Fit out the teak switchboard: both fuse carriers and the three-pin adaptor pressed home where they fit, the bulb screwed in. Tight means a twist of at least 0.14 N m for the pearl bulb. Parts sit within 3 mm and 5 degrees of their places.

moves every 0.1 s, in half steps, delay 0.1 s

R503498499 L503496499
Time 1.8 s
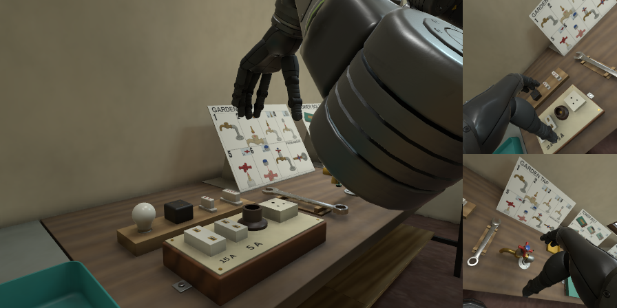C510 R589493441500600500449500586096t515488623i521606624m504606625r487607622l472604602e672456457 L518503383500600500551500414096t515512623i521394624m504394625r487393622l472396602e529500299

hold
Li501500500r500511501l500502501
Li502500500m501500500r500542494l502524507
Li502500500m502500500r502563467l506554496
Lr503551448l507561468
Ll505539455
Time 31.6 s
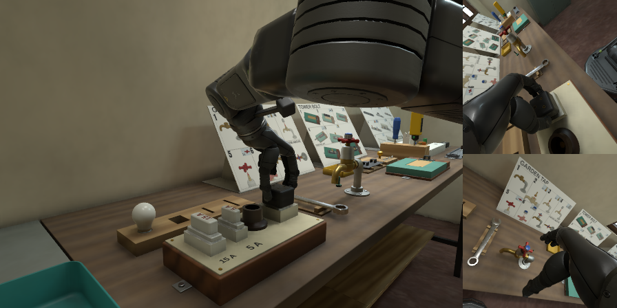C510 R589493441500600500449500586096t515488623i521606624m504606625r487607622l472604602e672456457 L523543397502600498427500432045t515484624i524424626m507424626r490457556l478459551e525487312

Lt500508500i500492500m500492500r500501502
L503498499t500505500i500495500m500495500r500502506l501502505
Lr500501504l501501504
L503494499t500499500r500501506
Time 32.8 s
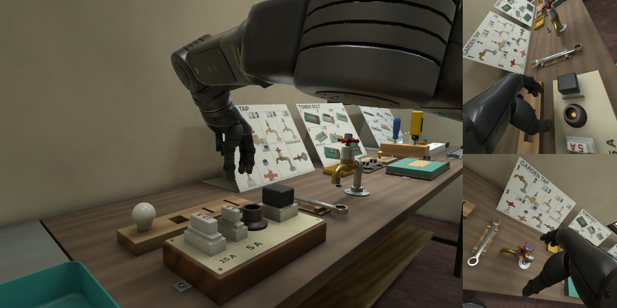C510 R589493441500600500449500586096t515488623i521606624m504606625r487607622l472604602e672456457 L500532395503600498467499405058t515489624i524417626m507417626r490460566l479461559e526487308

L375498490500412504500
L380502490500414504500
L382512489500420504500
L393526491501432505500
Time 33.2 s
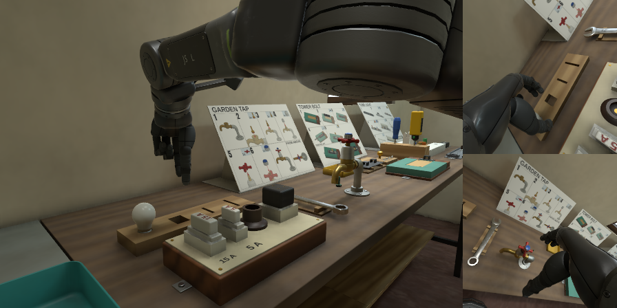C510 R589493441500600500449500586096t515488623i521606624m504606625r487607622l472604602e672456457 L474533393502600499529499404058t515489624i524417626m507417626r490460566l478461559e526485309

L414536492500450504500
L438536495500468504500
L469522497500484504500
L491506499
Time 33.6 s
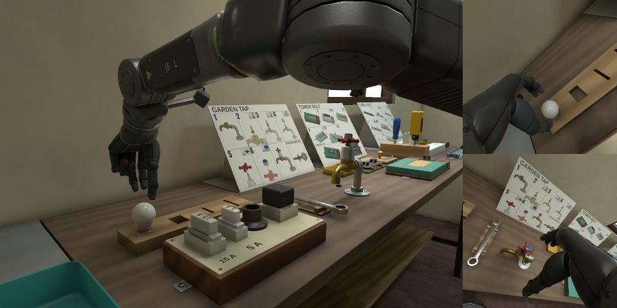C510 R589493441500600500449500586096t515488623i521606624m504606625r487607622l472604602e672456457 L457540391501600500558499418058t515489624i524417626m507417626r490460566l478461559e525482316

L503498499
hold
L504502500
L504524500
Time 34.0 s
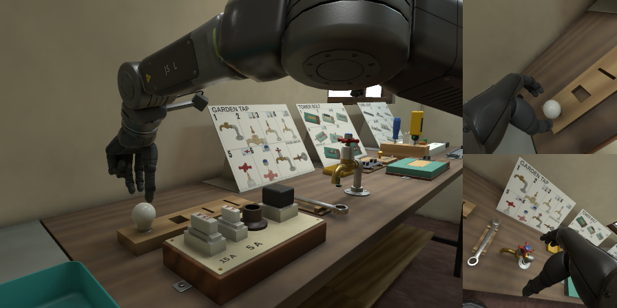C510 R590493441500600500449500586096t515488623i521606624m504606625r487607622l472604602e672456457 L456541391500600500559500419058t515489624i524417626m507417626r490460566l478461559e524482317

L504544500
L503546499
L503530499t500497500i500503500m500503500
L504516498t500495500i500505500m500505500
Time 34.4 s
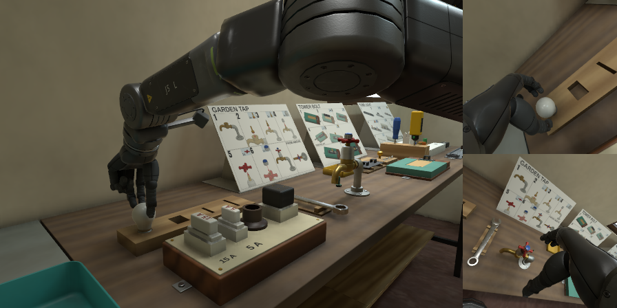C510 R589493441500600500449500586096t515488623i521606624m504606625r487607622l472604602e672456457 L456549392500600500558500419057t515489624i524417626m507417626r490460566l478461559e524484318

L504508498t500495500m500505500
Lt500496500i500505500m500506500
Lt500496500i500505500m500506500
Lt500496500i500506500m500506500
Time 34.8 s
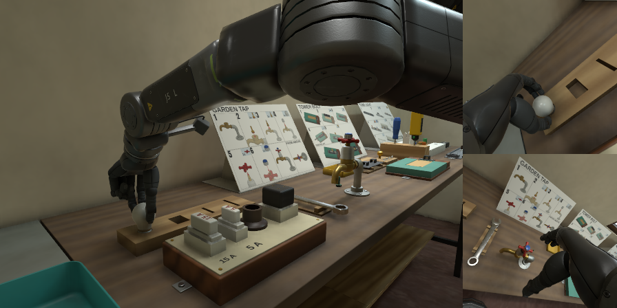C510 R589493441500600500449500586096t515488623i521606624m504606625r487607622l472604602e672456457 L456551392500600500559500419046t515484624i524423626m507424626r490460566l478461559e523485318

Lt500496500i500506500m500506500
Lt500496500i500506500m500506500
Lt500497499i499502499m500502499
L504496500t501488498i499505499m500504498r500500498l501500498
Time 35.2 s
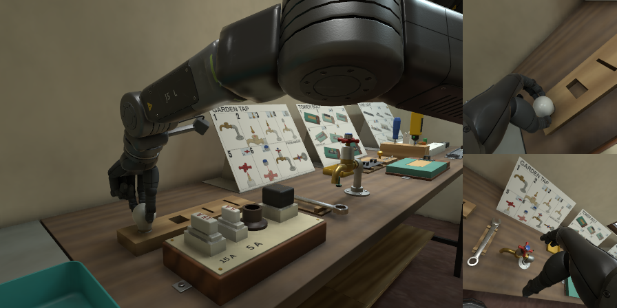C510 R589493441500600500449500586096t515488623i521606624m504606625r487607622l472604602e672456457 L456551392500600500559500419039t515483625i524429626m507429626r490460566l478461559e523485318

Lt501479496i499508498m499508497r500500497
Lt501478495i499510498m499510497l501500497
L503494499t501478495i499512497m499511496r500500497
Li499513497r500500497l501500498
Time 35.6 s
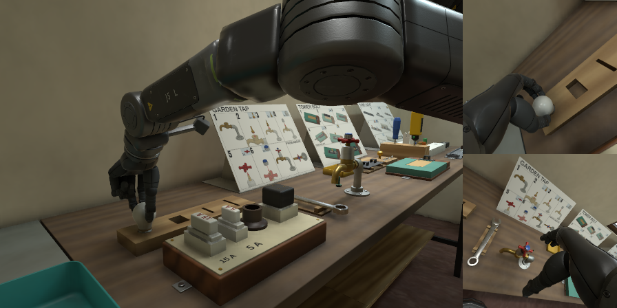C510 R589493441500600500449500586096t515488623i521606624m504606625r487607622l472604602e672456457 L457551392500600500559500419036t515480624i524428625m506429625r490460563l479461557e523485318

L503496499l501499498
L503482499500498500500m500511497r500500497l500500498
L504456498
L514426499500484500500t502478495r500499497l500500498
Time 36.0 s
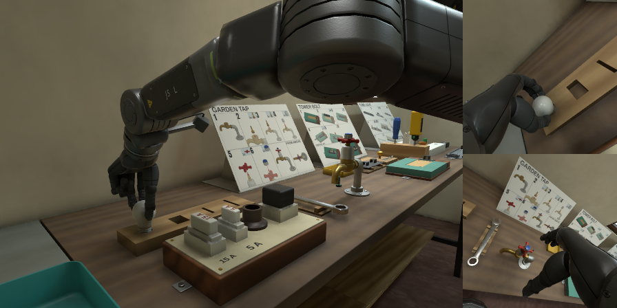C510 R589493441500600500449500586096t515488623i521606624m504606625r487607622l472604602e672456457 L456549392500600500559500419036t515480624i524429625m506430625r490460560l479460554e523484318

L529406499500460500500
L542402497500442500500e536412491
L557422495499432502500r500499498l500499498e547390508
L569448491498428499500e555386522
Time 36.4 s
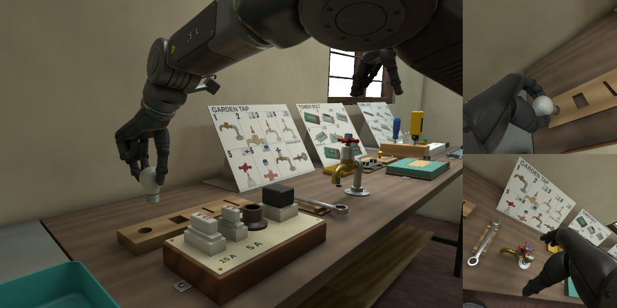C510 R590493441500600500449500586096t515488623i521606624m504606625r487607622l472604602e672456457 L462531391500600500580500441036t515480624i524429625m506430625r490459558l479460553e528473315

L577468489500424500500
L583486487498420499500r499498499l500499499e550418545
L592496488498416499500e527456537
L601500489498408499500e499492528
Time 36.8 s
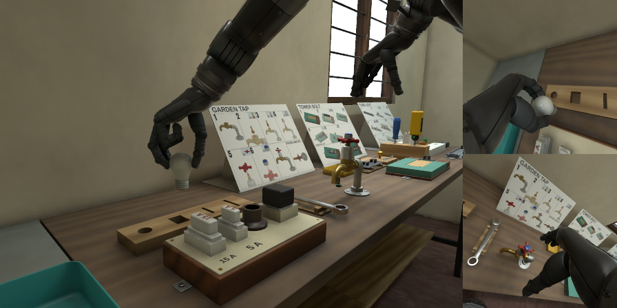C510 R590493441500600500449500586096t515488623i521606624m504606625r487607622l472604602e672456457 L478526389500600500600500492036t515480624i524429625m506430625r490457556l478459551e540452321

L609500487500404500500e485510528
L614502485498410499500e484512535
L611504488498420499500e492502540
L585516491498442496500e488506535
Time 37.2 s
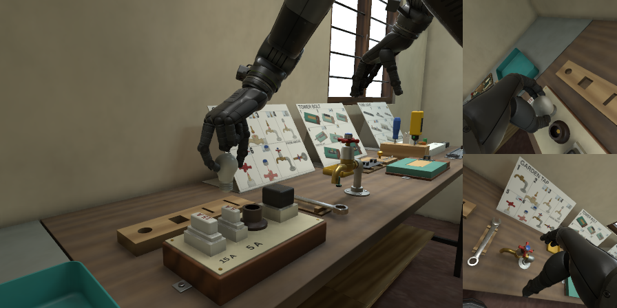C510 R589493441500600500449500586096t515488623i521606624m504606625r487607622l472604602e672456457 L500526386499600501584501554036t515480624i524429625m506430625r489457556l478458550e539451326

L555526494498466496500e482518522
L526520495499484497500e485518510
hold
L505498499
